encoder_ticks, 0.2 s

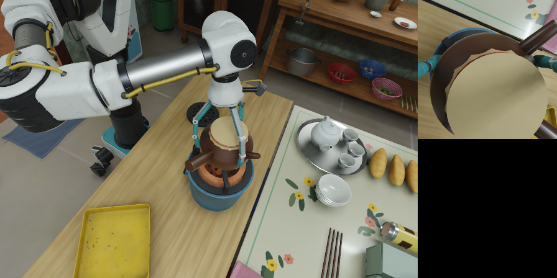R joints 97 39 -80 89 -101 97 -39, 628 -163 1009, 23 -9 -97, -6 -100 8, 137, tips 0 -73 199, 65 40 200, -65 39 200. Torso joints 318. Camera 750 -540 1539, -26 55 -80, 84 53 9
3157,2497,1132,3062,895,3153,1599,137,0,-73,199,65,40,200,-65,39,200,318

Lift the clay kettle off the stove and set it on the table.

3159,2496,1133,3062,896,3157,1599,123,0,-30,198,8,4,194,-8,3,194,319
